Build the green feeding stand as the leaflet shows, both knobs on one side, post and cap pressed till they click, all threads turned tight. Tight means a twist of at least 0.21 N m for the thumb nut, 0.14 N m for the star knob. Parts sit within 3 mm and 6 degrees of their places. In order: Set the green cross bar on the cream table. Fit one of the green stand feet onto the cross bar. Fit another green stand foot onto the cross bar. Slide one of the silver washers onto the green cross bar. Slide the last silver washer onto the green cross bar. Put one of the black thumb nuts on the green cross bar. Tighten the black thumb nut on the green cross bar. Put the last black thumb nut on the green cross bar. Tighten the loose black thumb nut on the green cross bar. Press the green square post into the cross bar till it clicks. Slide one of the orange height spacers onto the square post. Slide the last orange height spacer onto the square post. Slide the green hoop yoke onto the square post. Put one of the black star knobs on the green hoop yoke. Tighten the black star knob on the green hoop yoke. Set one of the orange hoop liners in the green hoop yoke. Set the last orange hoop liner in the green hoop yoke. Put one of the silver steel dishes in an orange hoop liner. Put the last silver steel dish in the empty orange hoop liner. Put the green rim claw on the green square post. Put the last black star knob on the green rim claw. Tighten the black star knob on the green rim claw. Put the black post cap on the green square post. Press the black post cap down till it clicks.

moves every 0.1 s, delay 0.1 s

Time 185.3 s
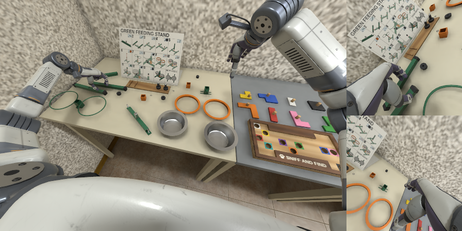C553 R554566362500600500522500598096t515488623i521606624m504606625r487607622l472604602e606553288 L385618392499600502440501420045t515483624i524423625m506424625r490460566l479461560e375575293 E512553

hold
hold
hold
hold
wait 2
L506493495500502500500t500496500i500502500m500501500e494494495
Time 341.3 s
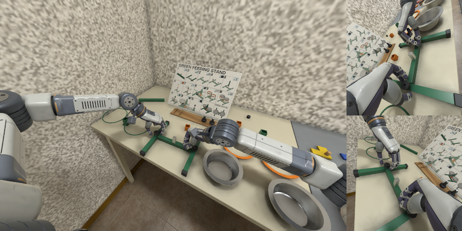C538 R511614335467594492473499596000t515541625i524550625m506548623r490541561l479540555e607579277 L473612357498600500406499466038t515480625i524427625m506427625r490459566l478461560e385542307 E514539

Rm500501501 L500500500500468500500e496493495
L500500500500468500500e497505498
L500500501500465500500e498518501
L500501502500463500500e502525505
L500500502501459501500e511521512
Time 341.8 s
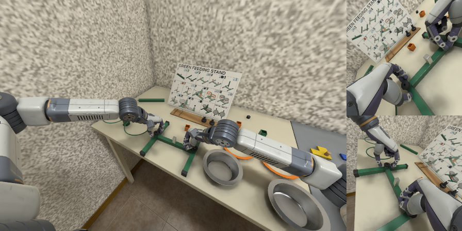C538 R511613335467594492474499596000t515541624i524550625m506548623r490541561l479540555e607579277 L473612356499600499445499416038t515480625i524427625m506427625r490459566l478461560e384546307 E514539

L500500502501455501500
Rm500500502 L501500502501452500500
L501500501500450500500e537500527
L501500501500449501500t500494500i500505500m500505500
Rt500504499 L500501501500450502500e544502525
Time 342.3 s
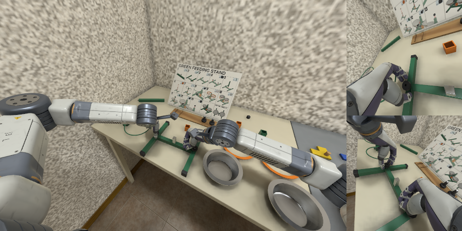C538 R511614335467594492473499596000t515540624i524550625m506548623r490541561l479540555e607579277 L473612357500600500531500405035t515478625i524428625m506428625r490459566l478461560e399551319 E514539

L500501500500462502500t500494500i500505500m500505500
L501500501500482501500t500498500i500505500m500505500
Lt500500499i500505500m500505500
Rt500504499 L500501500499501500500i500505500m500505500
Li500505500m500505500
